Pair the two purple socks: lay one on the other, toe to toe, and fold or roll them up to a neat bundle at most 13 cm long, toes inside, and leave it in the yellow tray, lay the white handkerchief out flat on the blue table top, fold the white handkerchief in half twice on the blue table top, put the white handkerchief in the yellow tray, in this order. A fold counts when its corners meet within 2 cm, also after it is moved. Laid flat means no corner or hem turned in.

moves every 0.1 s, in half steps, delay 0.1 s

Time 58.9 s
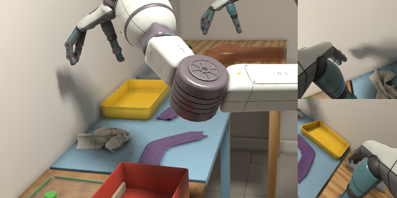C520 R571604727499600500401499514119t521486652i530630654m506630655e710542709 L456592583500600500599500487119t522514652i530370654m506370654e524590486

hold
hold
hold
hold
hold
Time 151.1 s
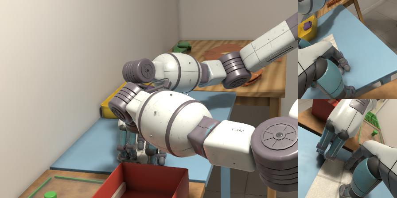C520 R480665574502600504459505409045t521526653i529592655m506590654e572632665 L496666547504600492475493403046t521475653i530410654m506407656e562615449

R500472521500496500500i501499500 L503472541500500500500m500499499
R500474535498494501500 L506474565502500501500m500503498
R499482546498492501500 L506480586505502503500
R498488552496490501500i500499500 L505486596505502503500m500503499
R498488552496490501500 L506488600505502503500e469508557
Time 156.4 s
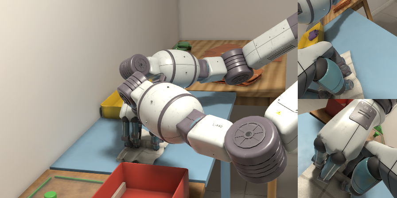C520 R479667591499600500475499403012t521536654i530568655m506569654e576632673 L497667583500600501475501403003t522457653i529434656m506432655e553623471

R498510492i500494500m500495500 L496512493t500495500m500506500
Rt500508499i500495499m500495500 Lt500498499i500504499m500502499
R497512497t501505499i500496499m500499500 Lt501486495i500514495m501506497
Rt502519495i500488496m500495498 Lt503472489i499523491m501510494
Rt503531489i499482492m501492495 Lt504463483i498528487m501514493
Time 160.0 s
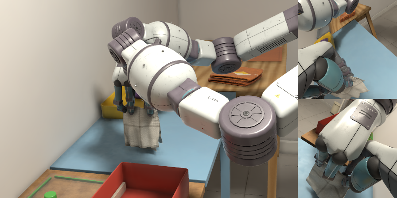C520 R477634582500600499475499403000t522545653i530562655m505556652e565619669 L495633575500600501475501403000t521454653i531437655m504439654e548609466

hold
hold
hold
hold
hold
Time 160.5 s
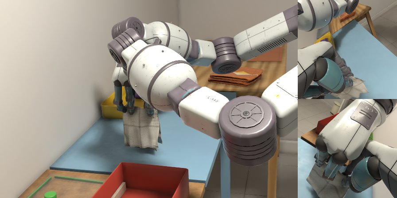C520 R477634582500600499475499403000t522545653i530562655m505556652e565619669 L495633575500600501475501403000t521454653i531437655m504439654e548609466

hold
hold
hold
hold
hold
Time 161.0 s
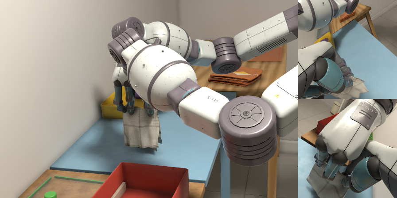C520 R477634582500600499475499403000t522545653i530562655m505556652e565619669 L495633575500600501475501403000t521454653i531437655m504439654e548609466

hold
hold
hold
hold
hold
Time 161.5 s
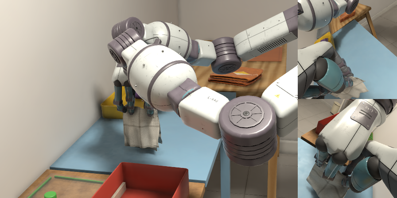C520 R477634582500600499475499403000t522545653i530562655m505556652e565619669 L495633575500600501475501403000t521454653i531437655m504439654e548609466

R501504502492500502500 L500502500492500502500
R501506502483500505500 L501506502483500505500
R501510504474500505500 L502510506475500507500
R501512504467500508500 L501512504469498507500
R502516506465500510500 L501512504465498508500
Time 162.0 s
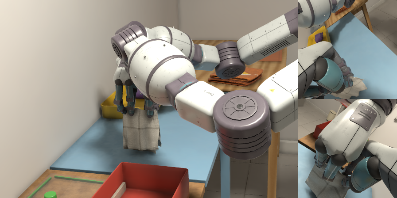C520 R477635581495598481475480405000t522545653i530562655m505556652e572627671 L495636575496599483475483405000t521454653i531437655m504439654e544605470

R500516506465500510500 L501512504465500510500
R499514504471500506500 L501510502471500508500
R501512502478500504500 L501506502479500506500
R500506500488500503500 L500502500488500503500
R500502500
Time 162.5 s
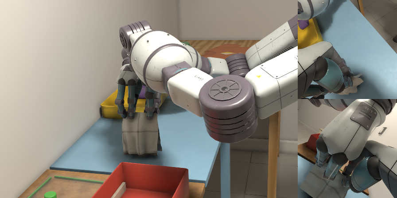C520 R477638581489591459477458412000t522545653i530562655m505556652e580638671 L495638575490592461477460411000t521454653i531437655m504439654e539600477

hold
hold
hold
hold
hold
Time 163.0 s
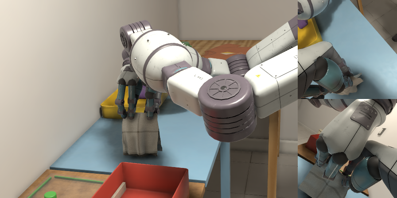C520 R477638581489591459477458412000t522545653i530562655m505556652e580638671 L495638575490592461477460411000t521454653i531437655m504439654e539600478

hold
hold
hold
hold
hold
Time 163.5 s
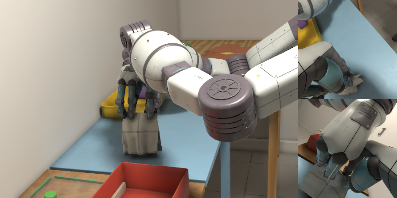C520 R477638581489591459477458412000t522545653i530562655m505556652e580638671 L495638575490592461477460411000t521454653i531437655m504439654e539600477

hold
R503508510 L503508510
R504518522 L506518521e496504514
R509524539e520504525 L511524538e494506523
R512522551 L512522551
R515520560 L517522560
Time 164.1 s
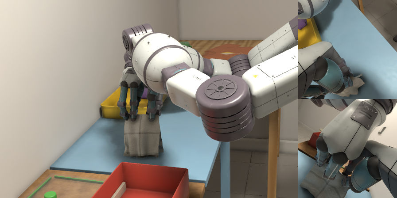C520 R478642589489591459477458412000t522545653i530562655m505556652e585639675 L496642582490592461477460411000t521454653i531437655m504439654e538601483

R516524564 L518522563
R516528564 L518528563
R516536562 L518538561
R515548560 L517548560
R513552559 L517552558
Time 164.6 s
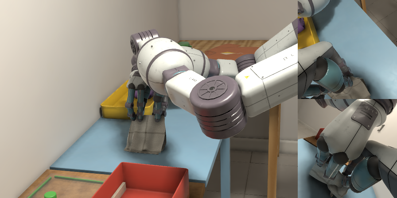C520 R483651606489591459477458412000t522545653i530562655m505556652e594642683 L501651599491592461477460411000t521454653i531437655m504439654e537606496

R514552556 L516552556
R514546554 L516548554e501518541
R512538551 L514540550
R511530545 L513530546
R508524535 L512524536
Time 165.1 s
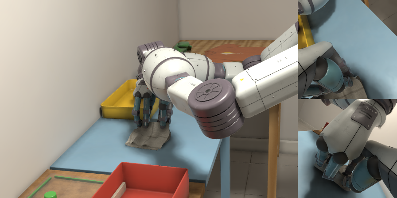C520 R487664621489591459477458412000t522545653i530562655m505556652e602644688 L505663614491592461477460411000t521454653i531437655m504439654e537611508

R505516526t504537484 L509516524t505464484
Rt502527489i498485493m502500498 L503508510t503474490i498516493m502504497
Rt500506497i499506500m501514502 L500502500t501495497i499497498m501490499
R499498496t500491500i500516500m500521503 L498498494t500510500i500484500m501486500
R498498494t500487500i501519500m501517501 Lt501513501i500481501m501483501
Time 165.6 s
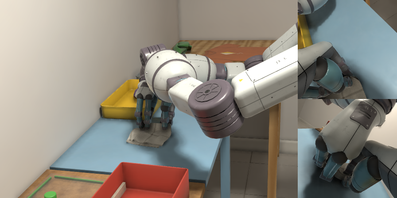C520 R487665623489591459477458412002t521547652i529569655m505569654e603644689 L505665616490592461477460411002t521453652i530432654m505431653e537612511

R498498494t500486501i501515499m501514501 L499498496t501514501i500484499m501486501
R499498496t500494500i500506499m500506500 L499498496t500506500i500495499m500493500
R499498496i501500500 L499498496m500498500
R499496496i500499500 L499496496
R501486502 L501486502
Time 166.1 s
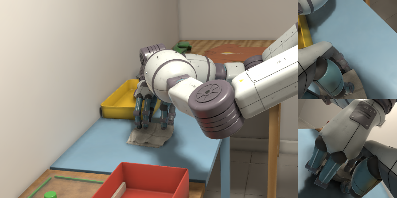C520 R487664622489591459477458412027t521534653i530582654m505581654e603644689 L505664615490592461477460411027t521466653i530418654m506418654e537612510

R502474508t500501500i500499500 L502474508
R504462515 L504462515
R506456519e498480523 L505456517
R503460518 L504460515
R503470512 L503472512
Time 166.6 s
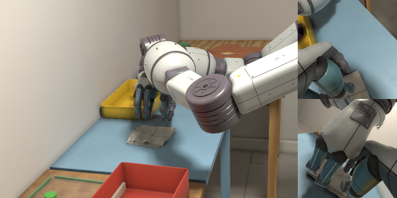C520 R488655626489591459477458412026t522535653i530581654m505581654e602640693 L506655618490592461477460411027t521466653i530418654m506418654e535608513

R502486506 L502484506
hold
hold
hold
R499500498506502498500 L499502498506502498500
R498500499513506496500 L499502496512506497500
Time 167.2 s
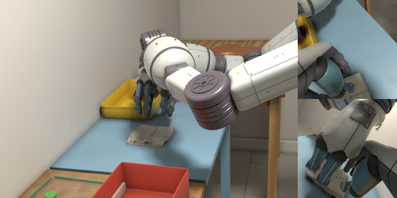C520 R488653626490591461476459412026t522535653i530581654m505581654e602639694 L506653619491592463476462411027t521466653i530418654m506418654e535608513

R498500499519508494500 L496502493517508495500
R499502496524510491500 L496504493523510491500
R499506496526510490500 L498506492526510490500e514524463
R497504497528510490500 L498506492526510490500
R497504497528512490500 L498506492524510491500
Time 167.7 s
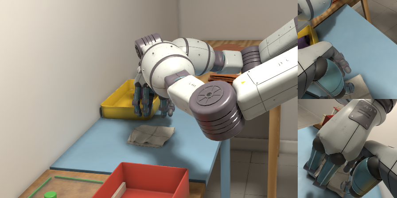C520 R488654627494598480467479408026t522535653i530581654m505581654e598633696 L506654618494598481467480408027t521466653i530418654m506418654e539614504

R497502497527510492500 L498508492523510491500
R498502499521508494500 L496506495521508492500
R498502499515506496500 L499504496515506494500
R500502500508504498500 L499502498508504498500
hold
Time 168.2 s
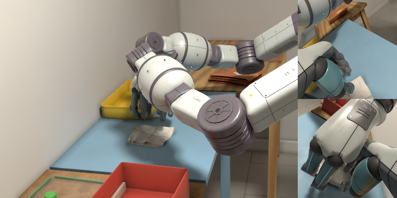C520 R487655627500600500459500409026t522535653i530581654m505581654e593629696 L506655618500600499459499409027t521466653i530418654m506418654e542620500

hold
R500500500
hold
hold
R499500498
R501500496
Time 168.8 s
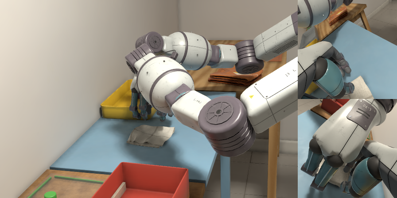C520 R487655627500600500458500409026t522535653i530581654m505581654e593629696 L505655618500600499459499409027t521466653i530418654m506418654e542620500

hold
hold
hold
R500512500500498500500t500498500i500502500m500502500 L500512500t500501500i500498500m500498500
R500532500 L500532500
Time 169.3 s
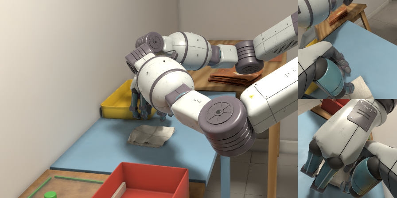C520 R488656626500600500459500409026t522535653i530581654m505582654e593629696 L505656618499600499459499409028t521466653i530418654m506418654e542620500

R502548499 L501548502499498498500
R500552500500498500500 L499552502
R500540500 L499542502500498500500
R502522499 L501524502
R502508499 L502510499
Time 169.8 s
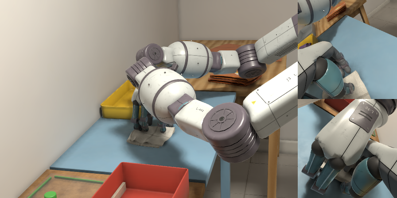C520 R488667626500600500460500408030t521533653i530583654m505583654e596633695 L505667618500600499460499408030t521467653i530416654m506417654e545625501

R500506500 L502506499
R500508500
Rm501501501 L500506500
Ri500501501 Lt501501501
hold
Ri500502501
L500506500500500500500
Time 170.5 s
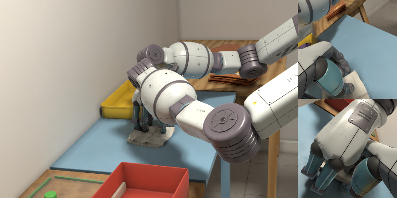C520 R488667626499600500460500408029t521533653i530582655m506583655e596634694 L505667618500600499460499408030t520467653i530416654m506417654e545625501

R501508502498500501500 L500506500498500501500t502501500
R500508500t500502501i500496500m500497500 L498506499496500501500t501497500i500502500m500503500
R499508496t500504501i500495500m500495500 L495506497t501495500i500503500m500504500
R498508494i500494500m500495500 L494506495m500504500
R498508494t500506500i500494500m500495500 L496506493t500495500i500504500m500504500
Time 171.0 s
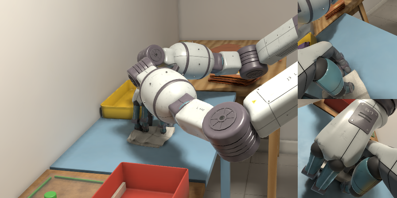C520 R488667626499600499460498408024t521535654i530578655m506579655e596634694 L505667618499600497460497408024t521463653i530418654m506420654e545625501

R498508494t500507500i500494500m500495500 L496506495t500496500i500504500m500504500
R498508494t500507500i500494500m500495500 L496506495t500496500i500504500m500504500
R499508496t500507500i500494500m500495500 L496506495t500496500i500504500m500505500
R499510496t500507499i500493500m500495500 L496508495t500496500i500504500m500505500
R496510495t500508499m500495500 L496508495t500496500i500504500m500505500
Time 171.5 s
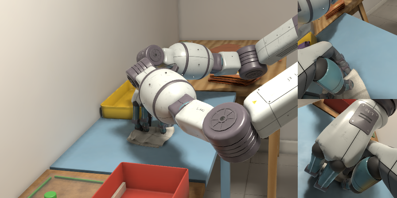C520 R487666624499600499460498408008t521542654i530570656m506570655e596634694 L504667616499600497460497408011t522457653i530425654m506427655e545624500

R496510495t500504499i500499499m500495500 L496508495t500496500i500504500m500505500
R496510495m500495500 L496508495t500496500i500505500m500505500
R496508495m500495500 L496510493t500495500i500505500m500506500
Rm500495500 Lt500495500i500506500m500506499
Rt499503499m499500500 L497508497t500495500i500506500m500507499
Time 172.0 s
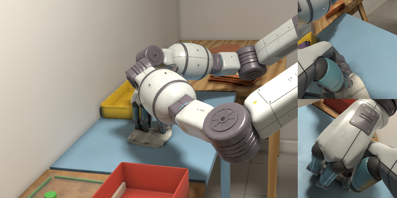C520 R487667623499600499460499408003t522544654i530570655m506564655e595634693 L504667615499600497460497408003t521453654i530429655m506431656e545624499

R498508501t500516495i500491497m500497498 Lt501500499i500508499m500507498
Rt502528489i499483493m500493495 L497510497i500509499m500507499
Rt503535484i499477490m501489494 Lt501497499m500503498
Lt502482495i499511495m500505496
Lt504468489i499518491m501509494
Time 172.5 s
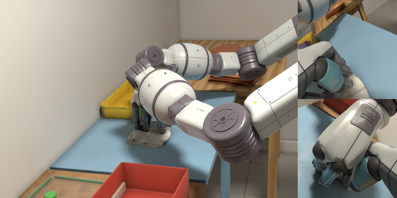C520 R487667623499600499460499408000t523550652i531567654m506562653e595634693 L504667615499600497460497408000t520455654i530434656m505435655e545624499

Lt506459482i498524487m501513493
Rt503532485
L499508498
Li497525488
L499506498
R499498502 L499498498
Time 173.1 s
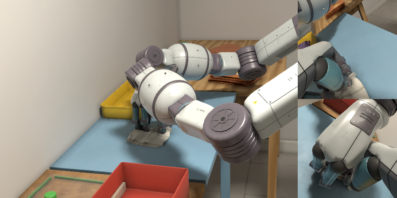C520 R487667623499600499460499408000t522551652i531566654m506562653e595634693 L504667615499600497460497408000t519452653i529433655m504434655e545624499

R499488502 L498488499
R498468499m501490495 L497468497
R496450495 L498448494
R495434489 L497432488
R493428483 L493424483
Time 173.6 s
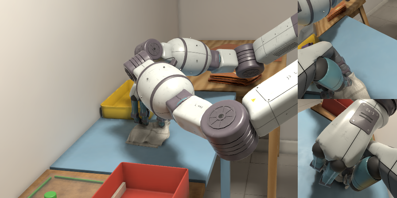C520 R486657622499600499460499408000t522552652i531566654m507562653e592631693 L503657613499600497460497408000t519451653i529433655m504434655e543621498

R488426472 L488424474
R485430463 L483430463
R480434454 L478436454e489464470
R477442450 L477444450e491466467
R481456456 L479454456e494474473
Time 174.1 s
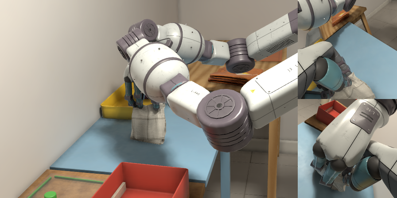C520 R482638611499600499460499408000t522552652i531566654m507562653e580624687 L498638603499600497460497408000t519451653i529433655m504434655e540611491

R486470467 L484468467
R491482484 L493482483
R497494497
L501502502
hold
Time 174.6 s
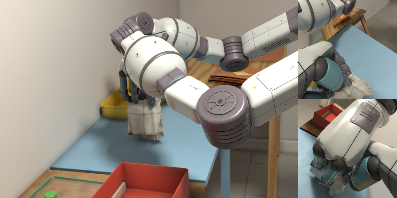C520 R480633607499600499460499408000t522552652i531566654m507562653e577622684 L497633599499600497460497408000t519451653i529433655m504434655e539609488

hold
hold
hold
hold
hold
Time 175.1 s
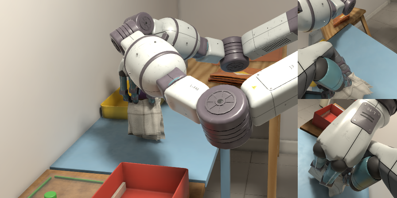C520 R480633607499600499460499408000t522552652i531566654m507562653e577622684 L497633599499600497460497408000t519451653i529433655m504434655e539609488

hold
hold
hold
hold
R498500494494498502500 L498500494494498502500
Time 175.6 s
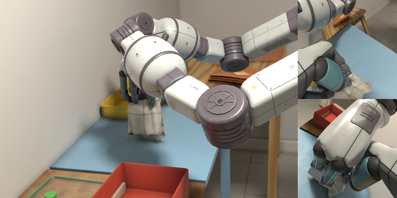C520 R480633607499600499460499408000t522552652i531566654m507562653e577622684 L497633599499600497460497408000t519451653i529433655m504434655e539609488

R496500487487496504500 L497500488487496504500
R496502480479496506500 L497502482481496507500
R497504474476494509500 L498502478476494509500
R496504470474492510500 L495500476472494510500
R495502468472492510500 L495500474472494510500
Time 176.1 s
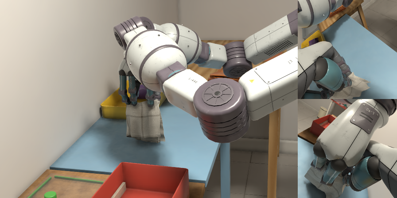C520 R478634600493598480466479408000t522552652i531565654m507562653e580629681 L495634593493597478466477409000t519451653i529433655m504434655e537603489

R493504469470494511500 L495502474472492510500
R493506469470494511500 L495502474470492511500
R496506470472492510500 L495502474472492510500
R494504473474494510500 L495502476474494510500
R495504476479496506500 L496502480479496508500
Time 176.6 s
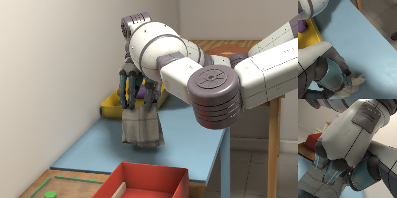C520 R476634591486588455475453416000t522552652i531565654m507562653e584640674 L494634585487587453475451416000t518451653i529433655m504434655e534596491

R497504482485496504500 L498502486485496506500
L498500492490498503500
R499500496496500501500
R500500500498500501500 L501500502
hold
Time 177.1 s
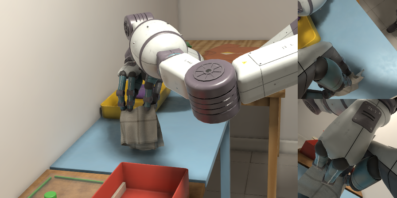C520 R476634588485584448477446419000t522552652i531565654m507562653e585643671 L493634583485583446478444420000t518451653i529433655m504434655e533594492

hold
hold
hold
hold
hold
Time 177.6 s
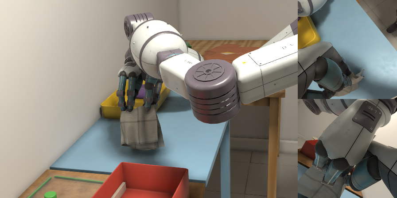C520 R476634588485584448477446419000t522552652i531565654m507562653e585643671 L493634583485583446478444420000t518451653i529433655m504434655e533594492

hold
hold
hold
hold
hold
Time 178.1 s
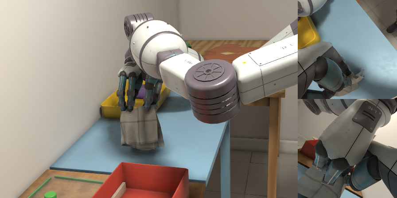C520 R476634588485584448477446419000t522552652i531565654m507562653e585643671 L493634583485583446478444420000t518451653i529433655m504434655e533594492

hold
hold
hold
R504510507 L504510507
R507520519 L509520518e499504511
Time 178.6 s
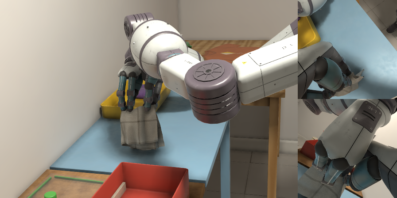C520 R476635588485584448477446419000t522552652i531565654m507562653e586643671 L494635583485583447478445420000t518451653i529433655m504434655e533595492

R513526532 L515526531
R518526541 L518526541
R524528547 L525528549
R530528552e537508535 L528528552
R530528552 L529528550
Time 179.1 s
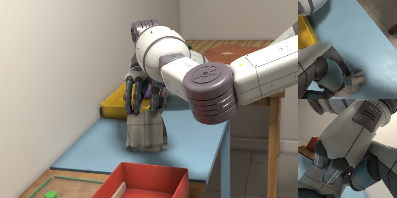C520 R482642600485584448478446419000t522552652i531565654m507562653e594646678 L499642594486583446478444420000t518451653i529433655m504434655e533598501

R525530549 L527528549
R519526538 L519526538
R514520527 L514520527
R508510512 L508510512
hold
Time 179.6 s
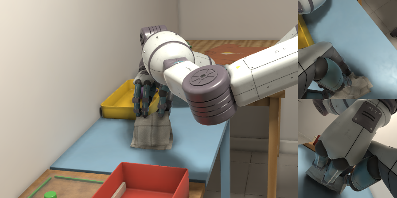C520 R487648609485584448477446419000t522552652i531565654m507562653e601648683 L504648603486583446478444420000t518451653i529433655m504434655e533602508

L500500500
hold
hold
L500500500
R501500502
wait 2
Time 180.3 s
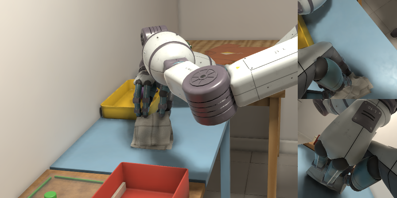C520 R487648609485584448477446419000t522552652i531565654m507562653e601648683 L504648603486583446478444420000t518451653i529433655m504434655e533602508

hold
R503512512502500499500 L503514510502500499500
R507528523504500499500 L509528523504500499500
R510542535508500498500 L512542534506500498500
R512548540510500497500 L514550540510500497500e509526516
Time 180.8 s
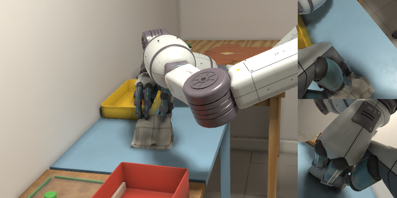C520 R488654614486586451477449417000t522552652i531565654m507562653e604648685 L505654608486585449477447418000t518451653i529433655m504434655e534606510

R514550540510500497500 L514550540512500497500
R512544536512500497500 L513544538512500499500
R509532531512500497500 L508532529512500499500
R504520522510500497500m500490495 L506520519510500497500t507463483i500525488
R503510510t503520491i498489494m500497497 L503510510506500498500t506475489i500516492m502507495
